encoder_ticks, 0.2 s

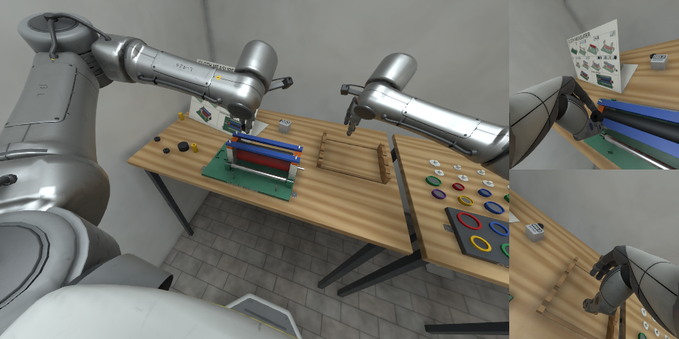R joints 78 43 -65 96 53 -81 70, 758 -97 183, 0 0 -100, 100 0 0, 50, tips 13 18 134, 25 84 135, 6 84 135, -11 84 131. L joints 93 66 -83 132 71 -104 130, 585 233 215, 0 1 -100, -68 -73 -1, 10, tips 16 -32 134, 17 -68 135, 7 -48 68, -11 -47 60. Torso joints 694. Base. Camera 131 29 542, 63 24 -73, 35 -94 0
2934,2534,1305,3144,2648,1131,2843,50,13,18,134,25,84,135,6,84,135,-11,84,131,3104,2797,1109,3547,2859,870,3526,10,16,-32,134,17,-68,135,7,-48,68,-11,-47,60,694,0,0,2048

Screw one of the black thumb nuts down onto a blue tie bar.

2933,2534,1305,3144,2647,1132,2843,50,13,17,134,25,83,135,6,84,135,-11,84,131,3159,2724,1070,3531,2882,889,3563,0,18,-49,129,19,-52,130,7,-48,69,-11,-46,61,694,0,0,2048
